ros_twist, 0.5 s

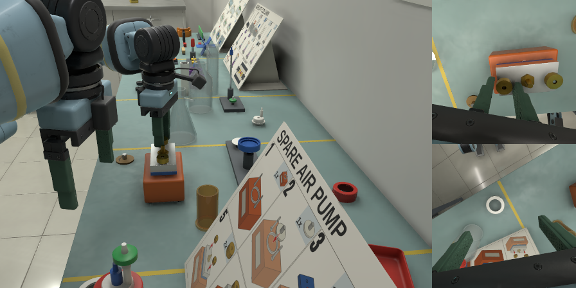R 456 63 207, 0 0 -100, 0 100 0, 110. L 464 394 107, 1 -1 -100, -6 -100 1, 31. Base. Camera 695 -375 494, -13 88 -45, 99 15 2

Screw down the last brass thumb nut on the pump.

right_twist: {linear: {x: 0.000, y: 0.000, z: 0.000}, angular: {x: 0.00, y: 0.00, z: 0.00}}
right_gripper: {position: 0.110}
left_twist: {linear: {x: 0.000, y: 0.000, z: 0.000}, angular: {x: -0.01, y: 0.01, z: 2.01}}
left_gripper: {position: 0.031}
cmd_vel: {linear: {x: 0.000, y: 0.000}, angular: {z: 0.000}}
